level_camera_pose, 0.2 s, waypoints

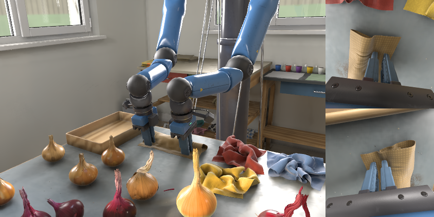R -63 435 958, 11 98 17, 52 -20 83, 11. L 66 431 868, 11 98 18, -52 21 -83, 12. Base. Camera 452, -1 31 95, 100 3 0
R484609490511598517552480583011 L517608467511598518448521417012 B500500500

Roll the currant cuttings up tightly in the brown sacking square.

R484610490511598517552479583012 L517610467511598517448521417012
